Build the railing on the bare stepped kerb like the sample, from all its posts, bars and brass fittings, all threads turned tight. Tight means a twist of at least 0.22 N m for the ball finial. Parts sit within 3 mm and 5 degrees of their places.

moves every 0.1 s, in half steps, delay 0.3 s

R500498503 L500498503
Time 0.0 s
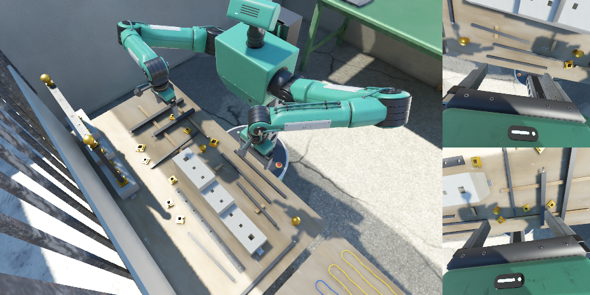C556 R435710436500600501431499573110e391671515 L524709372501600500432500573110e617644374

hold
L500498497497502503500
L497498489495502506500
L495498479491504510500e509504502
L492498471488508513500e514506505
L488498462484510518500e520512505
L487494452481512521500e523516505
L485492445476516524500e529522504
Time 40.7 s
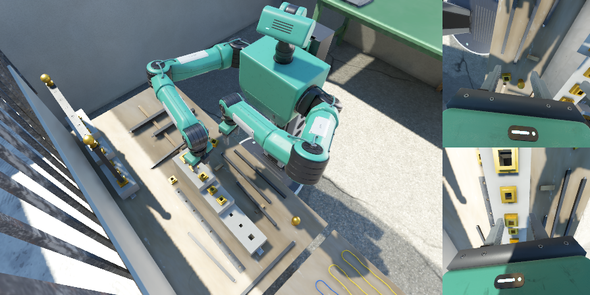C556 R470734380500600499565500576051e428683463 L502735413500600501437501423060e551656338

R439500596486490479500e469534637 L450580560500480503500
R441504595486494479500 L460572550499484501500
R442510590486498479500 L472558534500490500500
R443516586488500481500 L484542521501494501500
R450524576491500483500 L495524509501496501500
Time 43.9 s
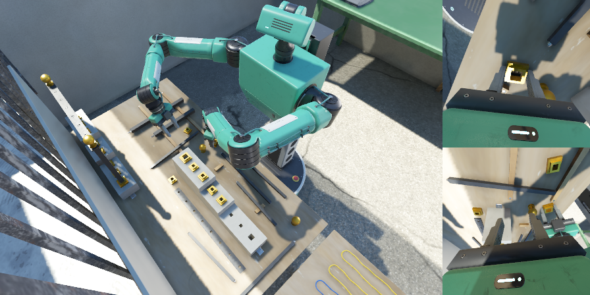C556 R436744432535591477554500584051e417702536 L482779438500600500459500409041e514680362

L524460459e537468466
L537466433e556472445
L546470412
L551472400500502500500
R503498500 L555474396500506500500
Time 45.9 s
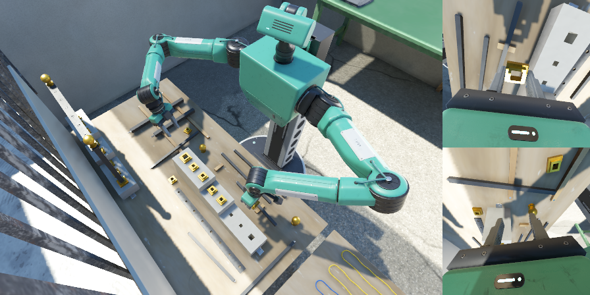C556 R436744432535591477554500584051e417702536 L525755342499600502431501428041e611673322

L484502423499508499500
L475504442
L476506461499502501500
L486502482499502501500
L496498496
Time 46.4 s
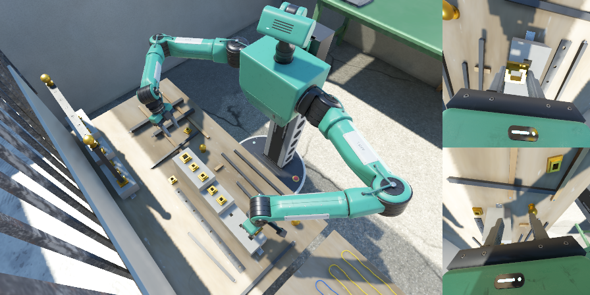C556 R436744432535591477554500584051e417702536 L523755316500600501425501434041e614679321

hold
hold
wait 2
L502498504
L500498506
hold
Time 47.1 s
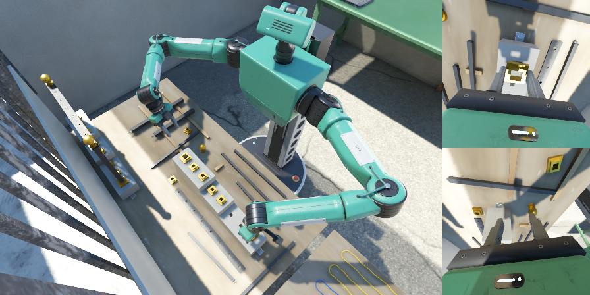C556 R436744432535591477554500584051e417702536 L521756314499600500424500435041e612679321

hold
hold
R507498520 L501514501
R515502540 L501530501
R522522558 L500530503e484506496
R526544570 L500520503e486500498
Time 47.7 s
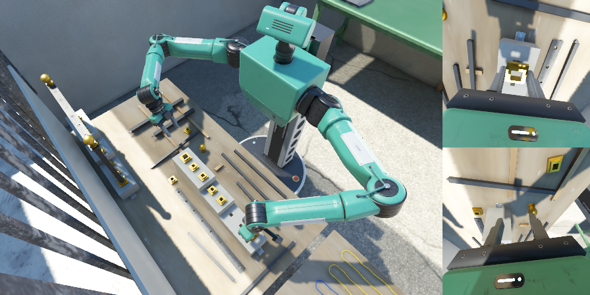C556 R436744432535591477554500584051e417702538 L521756314499600500424500435041e612680321

R528558577 L500514503
R527562574 L501512501
R524560563 L501508501
R518554549 L501502501500500500511
R511546532
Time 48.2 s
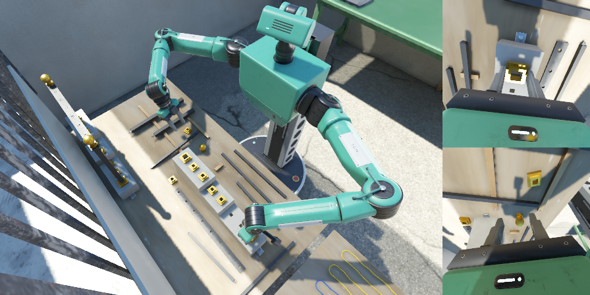C556 R442753447535591477554501584051e422704552 L521763314500600500424500435041e610681320

R508534518
R503518508
L501494501
R501498501 L501472501
L506446505
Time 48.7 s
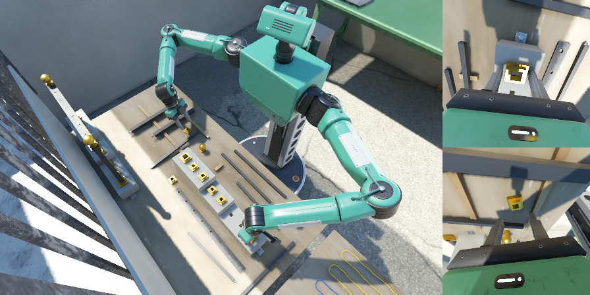C556 R446767459535591477554500584051e428706563 L521765314500600501424500435052e610681320

L515438525
L525440550
L539444576e540484512
L547450594e544486514
L548462593e540492512
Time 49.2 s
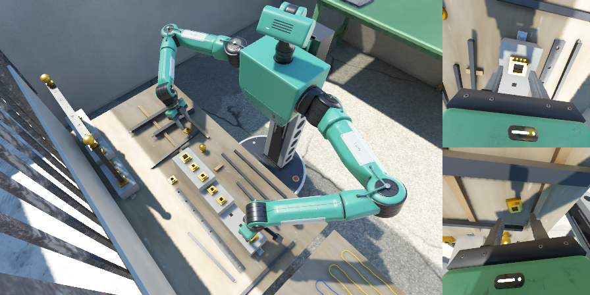C556 R446767459535591477554500584051e428706563 L523754318499600500424500435052e615679322

L543476583
L533496562
L522510541
L511510521
hold
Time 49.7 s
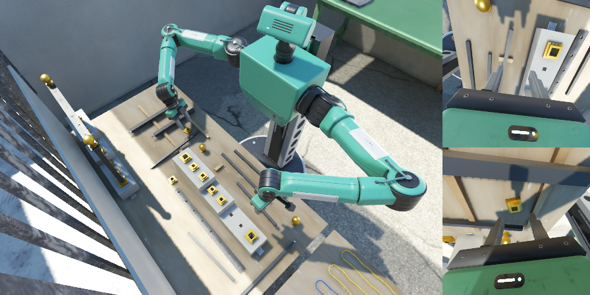C556 R446767459535591477554500584051e428706563 L534744339499600500424499435052e625677325

hold
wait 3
R500500503
hold
hold
hold
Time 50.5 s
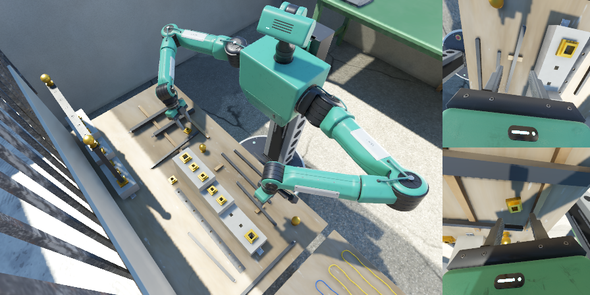C556 R446767459535591477554500584051e428706563 L536745344500600501424500435052e627678325

R503520500500498500500 L501498501500514500500
R503542500 L501498501500528500500
R503546500500498500500e494508486 L501500501500538500500
R500538500 L501498501500546500500
R500520500 L503498500500552500500
